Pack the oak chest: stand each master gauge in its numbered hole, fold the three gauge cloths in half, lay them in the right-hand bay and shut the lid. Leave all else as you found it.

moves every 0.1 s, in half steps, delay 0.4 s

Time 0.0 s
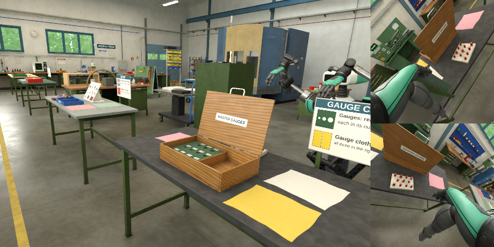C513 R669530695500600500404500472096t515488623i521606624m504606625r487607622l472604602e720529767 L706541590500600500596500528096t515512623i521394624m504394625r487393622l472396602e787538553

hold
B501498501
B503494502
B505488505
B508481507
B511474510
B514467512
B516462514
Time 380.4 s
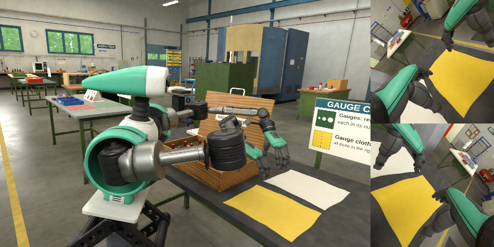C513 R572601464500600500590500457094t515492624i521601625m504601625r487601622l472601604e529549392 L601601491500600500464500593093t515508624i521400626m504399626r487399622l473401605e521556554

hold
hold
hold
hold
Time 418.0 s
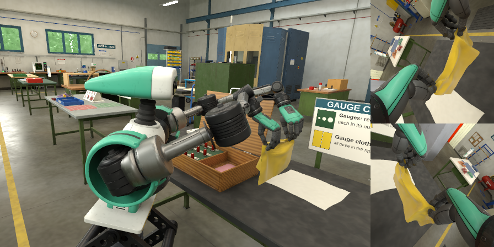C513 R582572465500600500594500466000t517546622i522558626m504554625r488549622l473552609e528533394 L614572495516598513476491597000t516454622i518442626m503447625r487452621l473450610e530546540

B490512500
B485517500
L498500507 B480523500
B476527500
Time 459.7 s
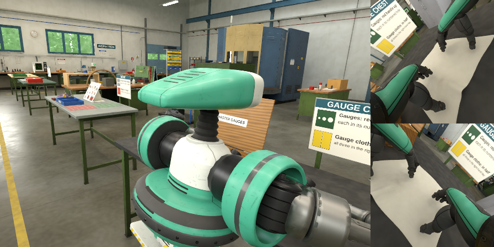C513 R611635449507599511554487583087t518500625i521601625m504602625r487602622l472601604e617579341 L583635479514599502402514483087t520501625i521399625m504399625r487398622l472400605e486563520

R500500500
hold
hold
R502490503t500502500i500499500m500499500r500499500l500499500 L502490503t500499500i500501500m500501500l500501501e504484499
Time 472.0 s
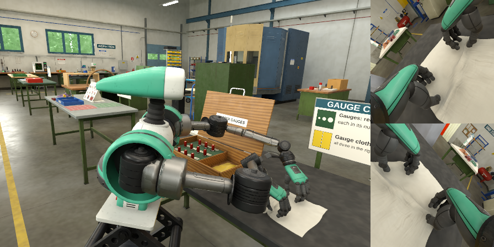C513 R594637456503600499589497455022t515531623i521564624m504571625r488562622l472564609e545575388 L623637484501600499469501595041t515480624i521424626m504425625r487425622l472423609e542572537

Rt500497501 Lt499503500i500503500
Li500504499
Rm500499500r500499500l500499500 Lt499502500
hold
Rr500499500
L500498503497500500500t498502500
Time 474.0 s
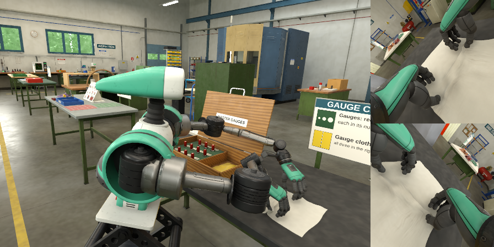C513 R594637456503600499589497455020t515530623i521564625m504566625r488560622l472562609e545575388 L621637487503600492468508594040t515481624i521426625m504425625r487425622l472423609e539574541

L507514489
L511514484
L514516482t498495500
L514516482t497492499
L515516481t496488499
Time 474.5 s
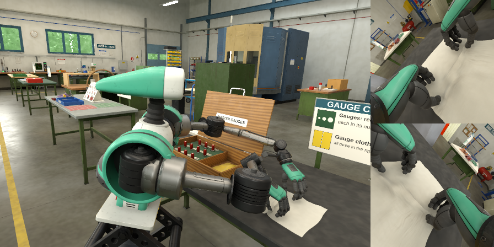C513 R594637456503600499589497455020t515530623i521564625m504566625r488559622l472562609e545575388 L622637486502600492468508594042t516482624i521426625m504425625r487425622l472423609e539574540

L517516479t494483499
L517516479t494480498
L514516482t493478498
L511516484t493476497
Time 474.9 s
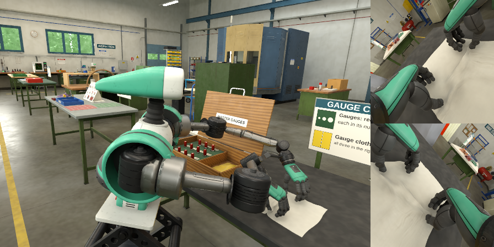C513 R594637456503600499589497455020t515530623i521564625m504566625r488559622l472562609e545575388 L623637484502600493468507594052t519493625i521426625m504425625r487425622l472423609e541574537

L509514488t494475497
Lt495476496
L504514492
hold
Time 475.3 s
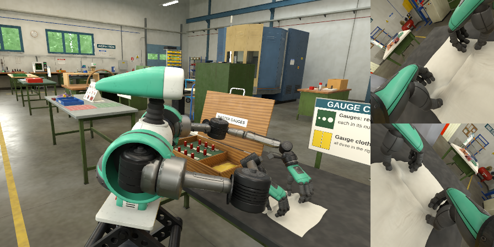C513 R594637456503600499589497455021t515530623i521564625m504566625r488559622l472562609e545575388 L626637481502600493468507594049t517490625i521426625m504425625r487425622l472423609e543574533

Lt500493499
Lt501498500
Lt502500501
Lt503503501
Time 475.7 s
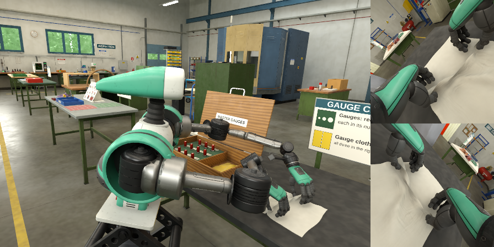C513 R594637456503600499589497455021t515529623i521564625m504566625r488559622l472562609e545575388 L627637480502600493468508594031t511471622i521426625m504425625r487425622l472423609e544575532

Lt503505502
Lt504506502
L499510498500500500500t504508502
Lt505509502
R500504500 L495510504t506510502
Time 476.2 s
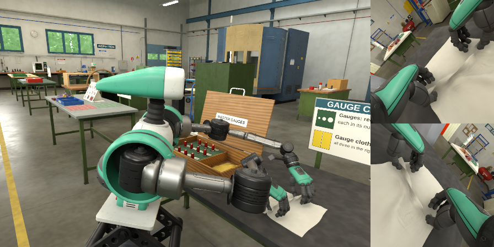C513 R594637456503600499589497455021t515529624i521564625m504566625r488559622l472562609e545575388 L627637480502600492468508594030t512470622i521426625m504425625r487425622l472423609e544575532

R497506500498500497500 L493512508t506512502
R497508500 L489512511t507513502
R500512500 L485512514t506515502
R502512499t499493501i500506500m500504500r500511500l500511500 L485512517t506516502
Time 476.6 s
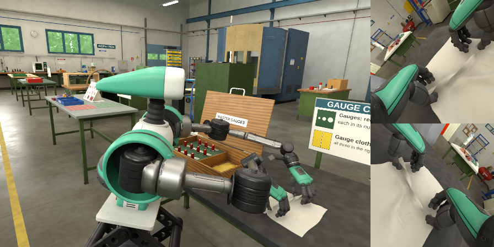C513 R594637456502600499589497455022t515529624i521564625m504566625r488559622l472562609e545575388 L627637479503600492468509594032t512472623i521426625m504425625r487425622l472423609e544575532

R503512498498500501500t499487501i500511500m500508500l500513500 L488512517t505516502
Rt499485501l500512500 Lt505516501
R502512499t498485501r500507500l500506500 Lt504516501
Rt498485502 Lt504517501
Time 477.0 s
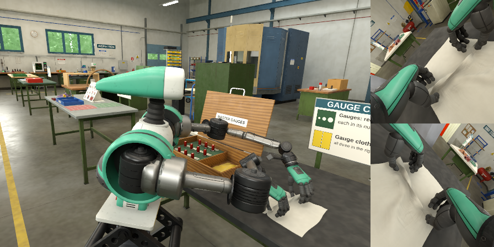C513 R594637456504600499589496455021t516529623i521564625m504566625r488559622l472562609e545575388 L626637480503600492469509595034t515474624i521426625m504425625r487425622l472423609e543575534

Rt498485502 Lt503517501
Rt498491502i500498500m500499500r500498500l501499500 L496514508t501511501m500502500r500502500l500501500
Rt498499501i500495500m500496500r500495500l501496500 L495514509t499500501i500504500m500505500r500506500l500504500
R496512501t499500501r500495500 L494514512t499498500m500505500
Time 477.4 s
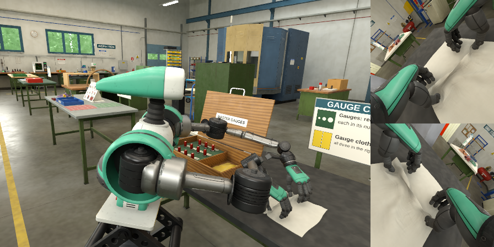C513 R595637455503600499589496455034t516525623i521574625m504574625r488573622l472576610e545575388 L625637482503600492469509595037t517477624i521426625m504425625r487425622l472423609e541575536

R499512498t499500501i500495500m500496500r500495500l500496500 Lt499499501i500504501m500505500r500506500l500505500
Rt499499501i500495500m500496500r500495500l500496500 L498512507t500500501i500504500m500505500r500506500l500505500
Rt499500501i500495500m500496500r500494500l500496500 L496510505t500501501i500505500m500505500r500506500l500505500
R503510498i500495500m500496500r500494500l500495500 L496512505t500500501i500506500m500505500r500506500l500505500e496496505
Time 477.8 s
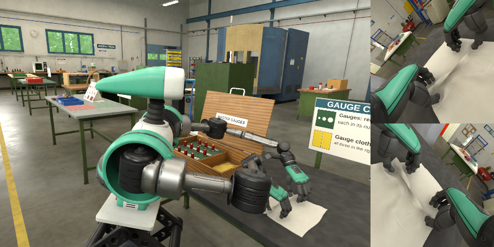C513 R594637456503600499589496455030t516526623i521571625m504572625r488571622l473574610e545575388 L624637482503600492468509594032t516475624i521428625m504429625r488429622l472426609e541575536

Rt499501501i500495500m500496500r500494500l500495500 Lt500500501m500505500r500506500l500505500
R503510498t499502501i500495500m500496501r500494500l500495500 L498510504t501500501i500505500m500505500r500506500l500506500
Rt499503500i500495500m500496500r500494500l500494500 Lt501500501i500506500m500505500r500506500l500506500
Rt499504500i500494500m500495500r500494500l500494500 Lt501499501i500506500m500505500r500506499l500506500
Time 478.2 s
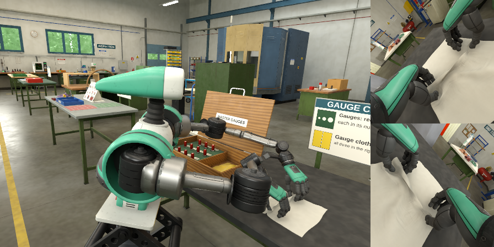C513 R594637456503600499589497455023t516528624i521565625m504567625r488564622l473569610e545575388 L623637484503600492468509594020t514469623i521433625m504435625r488436622l472432609e541575538

Rt499505500i500494500m500495500r500494500l500494500 Lt501499501i500506500m500505500r500506499l501506500
Rt499500500i500494500m500495500r500494500l500494500 Lt501498501i500506500m500505500r500506500l501506500
Ri500494500m500495500r500494500l500494500 Lt501497501i500506500m500505500l500506500
Ri500494499m500495500r500495499l500494499 Lt501496500i500507499m500506499r500505500l500506500
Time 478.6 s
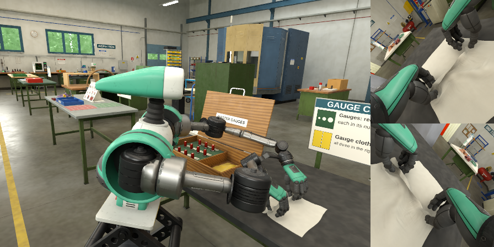C513 R594637456503600499589497455017t516528624i521559626m504562625r488556622l472562610e545574388 L623637484503600492468509594011t514466624i521440626m504441626r487444622l472439609e540574538

Ri500494498m500495500l500494499 Lt501494500i500507499m500506500l500505500
Rm500495500 Lt501492499i500507498m500506499
Rm500495500 Lt501492498i499505499m500503499
Rt499503500i499501501m500499500 Lt502479493i498510496m500506497
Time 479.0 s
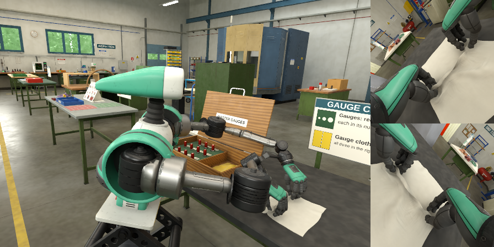C513 R594637456503600499589497455010t516528624i521552626m504555626r487549622l472554610e545574388 L623637484503600492468509594003t514465625i521446626m504447626r487450622l472447610e540574538

Rt500514497i499496499m500497498 Lt504468487i498516493m501509495
Rt501525492i498490496m500494496 Lt505466485i498518492m501510495
Rt502532488i498485493m500492496
hold
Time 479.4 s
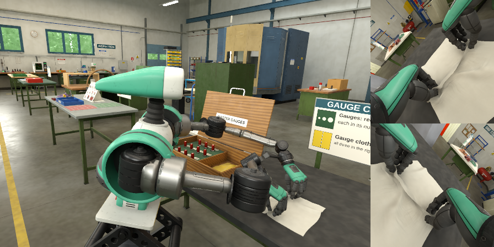C513 R594637456503600499589496455007t516527625i522548625m504551626r487547621l472549609e545574388 L623637484503600492468509594000t514465626i521450626m504449626r487453622l472451610e540574538

hold
Rt502527489i498486493m501495498 Lt504466485m501511495
hold
Rt503521491i497484492m501493497
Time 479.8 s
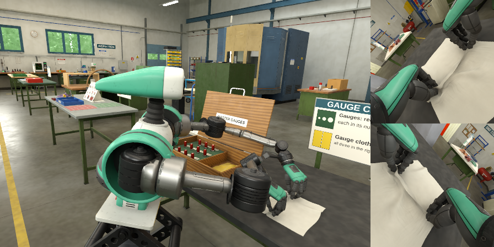C513 R594637456503600499589497455000t516534624i521546624m504546623r487547621l472549609e545574388 L623637484503600492468509594000t515464625i522450626m504450626r487453622l472451610e540574538

hold
hold
hold
R498496501498500497500 L500510500
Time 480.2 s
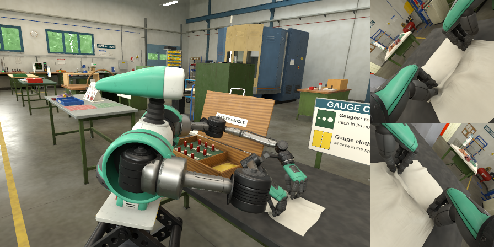C513 R594637456504600498589496455000t514544621i520547624m505545624r487547621l472549609e545575388 L623637484503600492468509594000t515464626i522450626m504450626r487453622l472451610e540574538

R497488502497500492500i497485493 L500506500
R498488504497500492500
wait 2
R500500500t504519491m499493496
hold
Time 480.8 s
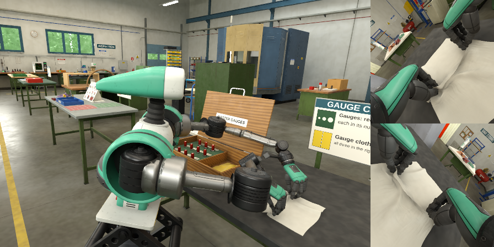C513 R594636456507600497589492455000t514544621i522548625m506546625r487547621l472549609e545574388 L623637484503600492468509594000t515464626i522450626m504450627r487453622l472451610e540574538

hold
hold
R501502502
hold
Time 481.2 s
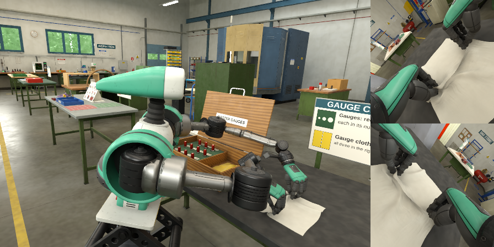C513 R594635456508600496589492455000t514544621i521548625m504545624r487547621l472549609e545573388 L623637484503600492468509594000t515464626i522450626m504450627r487453622l472451610e540574538

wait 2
R500492500t504515494i499488495m502497498r500503501l500502501 L498502501
R500486500t503498500i500504500m500510501r500509501l498512502 L498498501
R500484500t502478504i500522502m500526502r498525501l499524501 L500494500
R500488500t501471503i499527501m499527501r499527500l500524500 L500490500
Rt500477502i499523500m501516500r501519499 L500490500
Ri499513498m501510499r501509499l502509499
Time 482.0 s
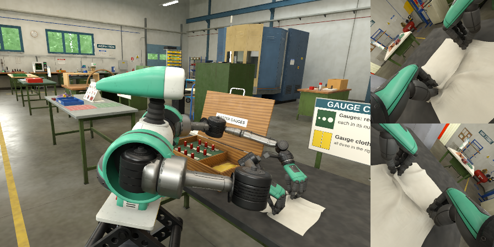C513 R594635456507600496589492455000t513544621i522547625m503545624r487547621l472550609e545573389 L623637484503600492468509594000t515464626i523449626m504450627r487453622l472451610e540574539

Rt500497500i499505499 L500496500
Rm500504500r500501500
hold
hold
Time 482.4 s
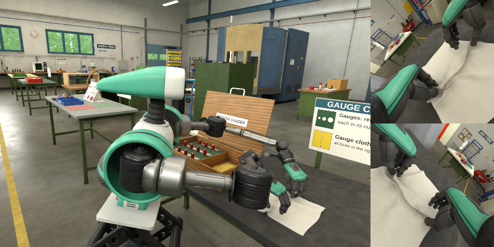C513 R594633456507600496589492455038t515519624i522572626m503572626r487575622l471575610e545572388 L623635484503600492468509594000t515464626i523449626m504451627r487453622l472451610e540573539

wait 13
R500508500
R503516500
R502522499
R503520498
R502516496
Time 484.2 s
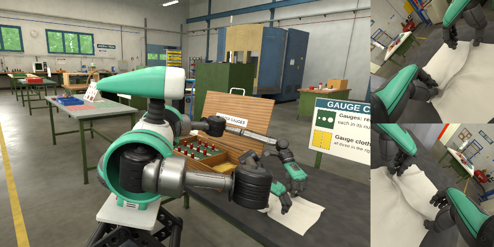C513 R594633456507600496589492455046t515516624i521577625m504577625r487578622l473580610e545572388 L623635484502600492468509594000t515464626i523449626m504451627r487453622l472451610e540573539

R502512496
R504514495
R507514492
R510514487 L502502499
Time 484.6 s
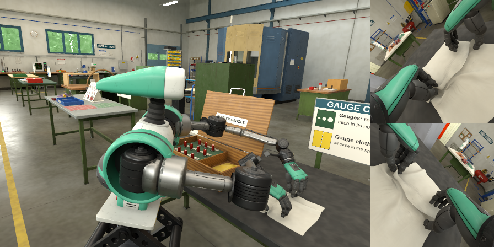C513 R595636456507600496589492455046t515516624i521577625m504577625r487578622l473580610e545574389 L623635484502600492468509594000t515464626i523449626m504451627r487453622l472451610e540573539

R512512483t501503500
R512514480t500505500
R515514481t499509500
R514514482t498512500
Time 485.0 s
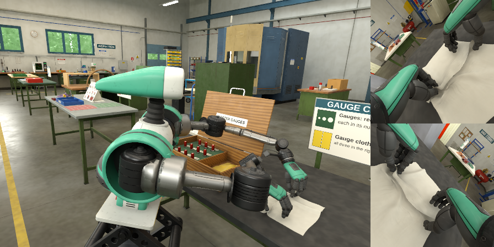C513 R595636456507600497589492455048t515514624i521577625m504577625r487578622l473580610e545574388 L623634484503600492468509594000t515464626i523449626m504451627r487453622l472451610e540573539

R512514483t496516500
Rt496520499
R507514487t495522499
Rt495525498
